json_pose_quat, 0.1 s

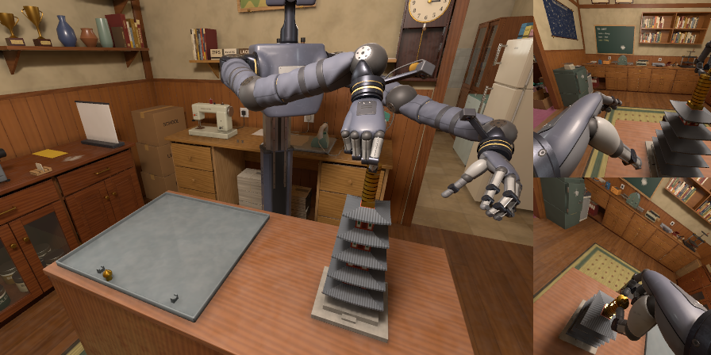R 741 -62 369, 8 11 -99, 80 -61 0, 12, tips 18 28 107, 17 65 108, 7 45 62, -10 42 56, -22 42 51. L 787 145 293, 3 -70 -71, -93 24 -28, 96, tips 15 12 123, 21 -106 124, 4 -106 125, -13 -107 122, -28 -104 102. Base. Camera 1151 -387 580, -88 23 -42, 26 97 -1
{"right": {"position": [0.741, -0.062, 0.369], "rotation": [0.031, -0.894, -0.443, -0.062], "gripper": 0.012, "thumb": [0.018, 0.028, 0.107], "index": [0.017, 0.065, 0.108], "middle": [0.007, 0.045, 0.062], "ring": [-0.010, 0.042, 0.056], "little": [-0.022, 0.042, 0.051]}, "left": {"position": [0.787, 0.145, 0.293], "rotation": [0.202, 0.527, -0.761, 0.321], "gripper": 0.096, "thumb": [0.015, 0.012, 0.123], "index": [0.021, -0.106, 0.124], "middle": [0.004, -0.106, 0.125], "ring": [-0.013, -0.107, 0.122], "little": [-0.028, -0.104, 0.102]}, "base": [0.000, 0.000, 0.000]}

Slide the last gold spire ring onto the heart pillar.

{"right": {"gripper": 0.017, "thumb": [0.017, 0.024, 0.107], "index": [0.017, 0.069, 0.107], "middle": [0.007, 0.045, 0.063], "ring": [-0.011, 0.043, 0.056], "little": [-0.021, 0.041, 0.052]}, "left": {"position": [0.786, 0.145, 0.293]}}
